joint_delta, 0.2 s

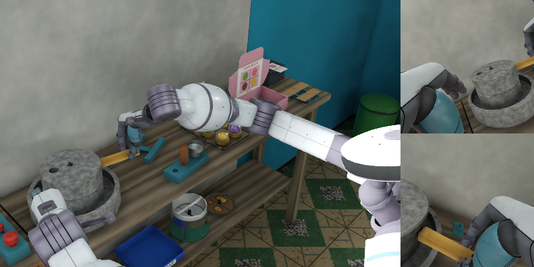R joints 130 26 -64 91 44 -108 86, 917 -74 937, 14 9 -99, 81 -58 6, 15, tips 21 37 153, 30 73 155, 5 72 154. L joints 131 61 -67 90 103 -52 -3, 901 292 971, 22 -37 -90, -79 47 -38, 119, tips 21 14 152, 29 -130 153, 6 -130 155. Torso joints 160. Base. Camera 359 891 1722, 27 -79 -55, -94 -34 2

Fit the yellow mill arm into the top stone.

R500490499488494507500485t501513496i500490497m500496498 Lt500500500i500499500m500500500
